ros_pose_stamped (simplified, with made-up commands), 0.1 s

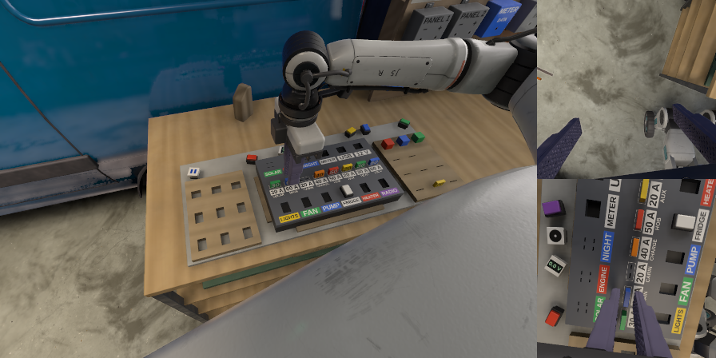R 403 -235 74, 0 0 -100, -98 21 0, 19. L 350 400 276, 0 0 -100, 20 -98 0, 128. Base. Head -28 53. Camera 135 -35 505, 53 -28 -80, -47 -88 0
right_pose: {position: {x: 0.4027, y: -0.2347, z: 0.0744}, orientation: {x: 0.629, y: -0.777, z: 0.001, w: 0.002}}
right_gripper: {position: 0.0191}
left_pose: {position: {x: 0.3495, y: 0.4000, z: 0.2758}, orientation: {x: 0.995, y: 0.102, z: -0.002, w: 0.000}}
left_gripper: {position: 0.1280}
base: {forward: 0.0000, left: 0.0000, turn_left: 0.000}
head: {pan: -0.487, tilt: 0.934}

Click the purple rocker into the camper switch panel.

right_pose: {position: {x: 0.4153, y: -0.2516, z: 0.0974}, orientation: {x: 0.643, y: -0.766, z: 0.001, w: 0.002}}
right_gripper: {position: 0.0431}
left_pose: {position: {x: 0.3493, y: 0.4001, z: 0.2757}, orientation: {x: 0.995, y: 0.102, z: -0.002, w: 0.000}}
head: {pan: -0.488, tilt: 0.933}
